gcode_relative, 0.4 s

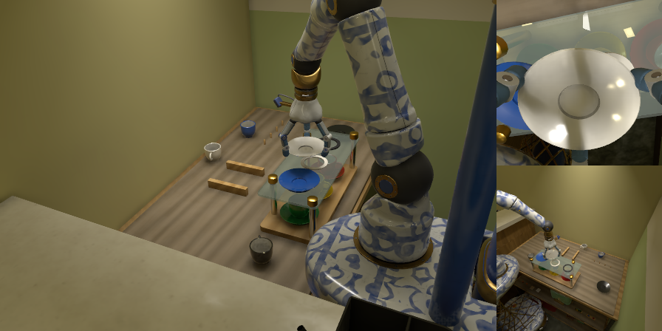R 353 -261 218, 0 1 -100, -66 -75 -1, 100, tips 0 -60 146, 49 29 146, -49 29 146. Base. Camera -33 745 839, 42 -74 -53, -89 -45 -7

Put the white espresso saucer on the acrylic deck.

G91 G1 X-12.6 Y-32.4 Z-18.6 A0.0 B0.0 C0.0 S84.6
